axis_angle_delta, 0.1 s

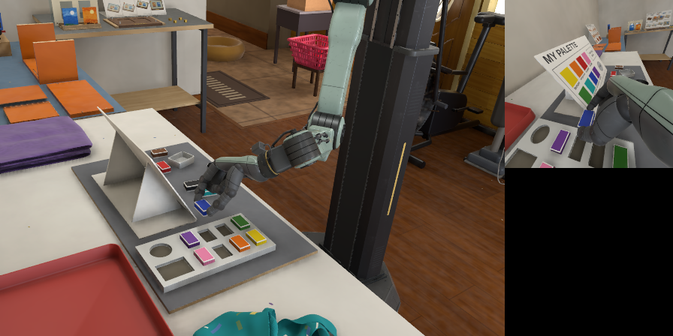R 614 204 84, 67 5 -74, 8 -100 0, 25, tips 20 26 149, 20 85 150, 8 54 76, -14 52 67. Base. Camera 1016 1057 689, -46 -75 -47, -87 49 6

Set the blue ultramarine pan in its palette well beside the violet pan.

position: 0.8 3.4 -1.6; rotation: 1.00 -0.01 0.00 0.5; gripper: 0.9; thumb: 0.1 1.3 -0.2; index: 0.1 -1.2 -0.2; middle: 0.0 0.0 0.0; ring: 0.0 0.0 0.0
